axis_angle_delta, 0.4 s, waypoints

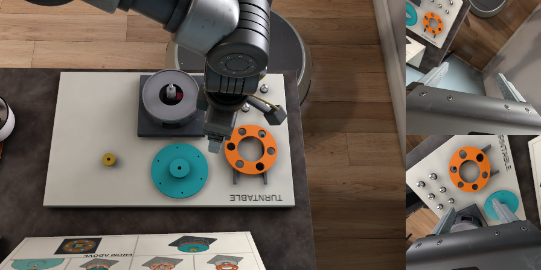R 497 -238 849, -1 0 -100, 90 -44 -1, 85. L 567 79 1103, 0 0 -100, -17 98 0, 110. Camera 782 -359 1564, -35 11 -93, 21 98 3

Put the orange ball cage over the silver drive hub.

right position: 3.6 5.9 -4.3; rotation: 0.04 -0.07 1.00 9.0; gripper: 11.0
left position: -0.1 0.0 0.0
